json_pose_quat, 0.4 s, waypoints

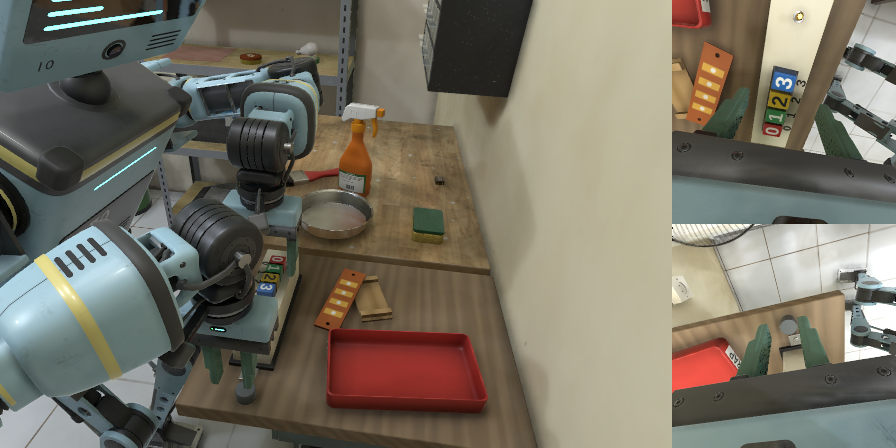R 468 -259 94, -1 0 -100, -100 -9 1, 31. L 439 -61 113, 0 0 -100, -100 -9 0, 75. Base. Camera 655 -587 563, -16 82 -55, 97 22 4
{"right": {"position": [0.468, -0.259, 0.094], "rotation": [0.004, 0.739, -0.674, -0.003], "gripper": 0.031}, "left": {"position": [0.439, -0.061, 0.113], "rotation": [0.001, 0.737, -0.676, -0.002], "gripper": 0.075}, "base": [0.000, 0.000, 0.000]}

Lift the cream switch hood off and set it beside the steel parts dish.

{"right": {"position": [0.468, -0.263, 0.098], "rotation": [0.006, 0.739, -0.674, -0.003]}, "left": {"position": [0.443, -0.065, 0.114], "rotation": [0.000, 0.737, -0.675, 0.001]}}
